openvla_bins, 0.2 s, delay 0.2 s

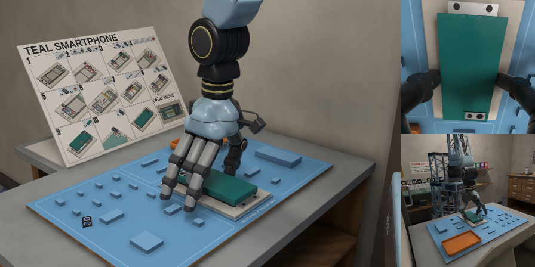R 28 91 884, -1 93 38, -66 27 -70, 68, tips 0 -47 172, 30 106 171, 0 45 173, -30 106 170. Camera 1308, 0 -93 -37

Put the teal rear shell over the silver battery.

128 128 128 128 128 128 119 128 127 129 128 128 128 128 129 129 128 128 128
